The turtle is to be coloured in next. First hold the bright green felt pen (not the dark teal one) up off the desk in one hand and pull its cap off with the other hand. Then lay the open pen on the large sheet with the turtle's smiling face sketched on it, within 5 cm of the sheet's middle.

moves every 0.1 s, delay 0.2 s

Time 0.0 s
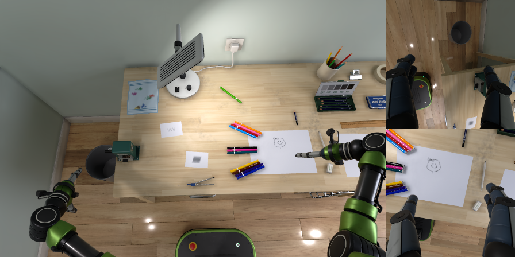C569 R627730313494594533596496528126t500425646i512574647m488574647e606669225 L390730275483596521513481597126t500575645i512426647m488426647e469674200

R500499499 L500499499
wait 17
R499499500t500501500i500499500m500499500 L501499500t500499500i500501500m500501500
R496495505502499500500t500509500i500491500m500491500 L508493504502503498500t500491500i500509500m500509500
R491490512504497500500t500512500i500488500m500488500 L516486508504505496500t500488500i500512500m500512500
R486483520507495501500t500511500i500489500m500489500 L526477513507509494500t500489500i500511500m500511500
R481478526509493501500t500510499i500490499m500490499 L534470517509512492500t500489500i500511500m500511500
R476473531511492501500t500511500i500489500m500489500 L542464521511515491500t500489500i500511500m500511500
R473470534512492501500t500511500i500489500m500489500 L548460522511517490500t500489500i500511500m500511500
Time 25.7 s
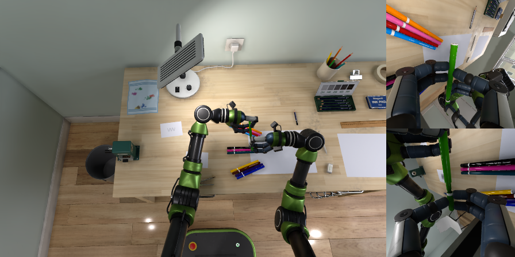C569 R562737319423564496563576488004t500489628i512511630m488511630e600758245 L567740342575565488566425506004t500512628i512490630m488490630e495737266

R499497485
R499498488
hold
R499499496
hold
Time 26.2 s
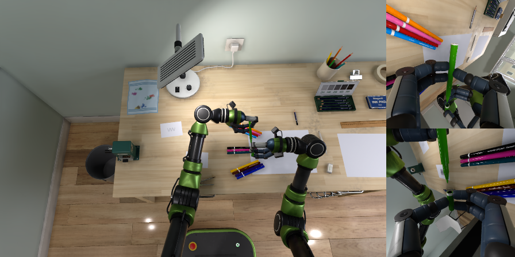C569 R562737313423564496563576488004t500489628i512511630m488511630e600761242 L567740342575565488566425506004t500512628i512490630m488490630e495737266

hold
hold
R508500499500501499500t500509495 L500499499m500509495
R517502500500503499500t500508496i500492496 Lt500491496i500509495m500508496
R530504505499504498500t500508497m500491495 L502499498t500492496i500508495
R539506512499506497500t500507497i500493496 L504500498500499501500m500507496
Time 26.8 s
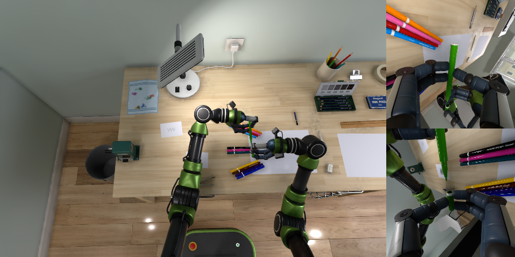C569 R564737313423564497564576487004t500489628i512511630m488511630e601761241 L567740342575565488566425506004t500512628i512490630m488490630e495737266

R547506524499507496500m500492496 L507501497500499502500t500492496i500507496
R552507535499508496500 L510502496500499503500m500506497
R554507543498509495500 L516502494500499504500t500493496
R554507548498509495500 L521504493499498505500
R553507550498510493500t500507497 L527506491499497507500
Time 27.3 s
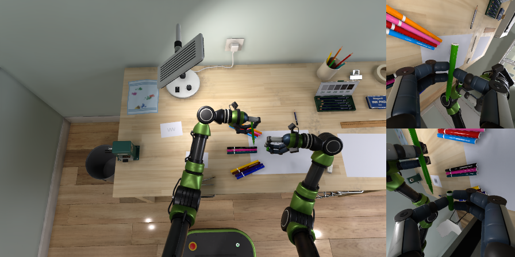C569 R584740324426567503565573479005t500489629i512511630m488511631e609755247 L570741341573567489568427507005t500512629i512490630m488490630e497738265

R551508551499510492500m500493496 L533508488499496509500i500506496
R547511553498511489500 L539510486500495513500
R541515554498511486500 L544513484501494516500
R531522553497510481500 L546520483502494520500
R521528549497509476500 L545526482502494523500
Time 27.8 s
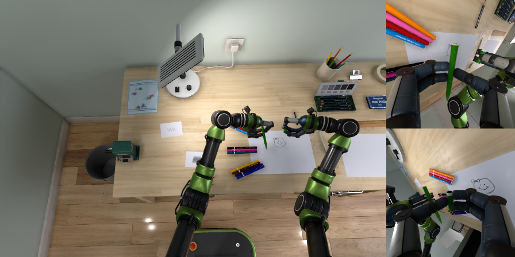C569 R606745347436576510570563466005t500488629i512511630m488511631e620740261 L585745337562578492578439512005t500512629i512490629m488490630e506738262

R512532543496507473500 L540530483503494525500
R506531536496506472500 L534531484504494525500
R502528528496505473500 L525529485504495523500
R500525521497504476500 L519527487504496520500
R499523514499502482500 L511524490503497515500
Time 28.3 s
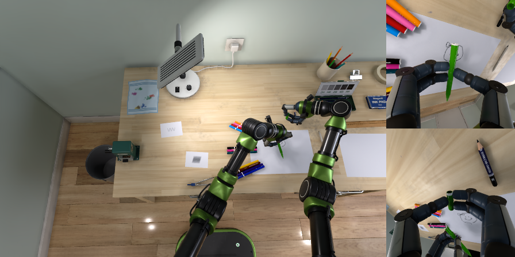C569 R614759365468594509583533455005t500488629i512511630m488511631e617727272 L601759330532595500593469517005t500512629i512490629m488490630e521734257

R499522508500501489500 L506522493502498510500
R499517504500501494500 L502517496
R498512501 L501511498501500502500
L500506499
hold
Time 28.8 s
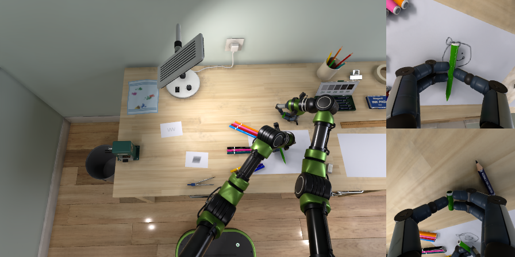C569 R615768369484598508586518453005t500488629i512511630m488511631e613726274 L604768328517598503597483519005t500512629i512490629m488490630e526733255

hold
hold
Lt500492495i500506498
hold
hold
hold
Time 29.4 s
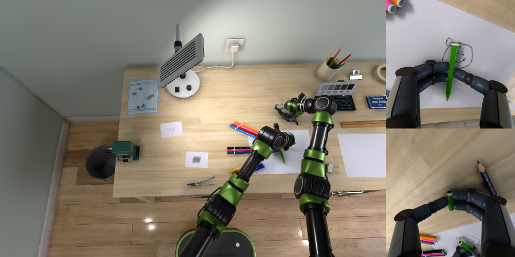C569 R615769369484598508586518453005t500488629i512511630m488511631e613726274 L604769328517598503597483519005t500512629i512490630m488490630e526733255

R499498498
hold
hold
hold
Rt500505497i500495497m500495497 L499498499i500506497
R499498499t500502499i500498499m500498499 L499497499t500495497i500503498m500503498
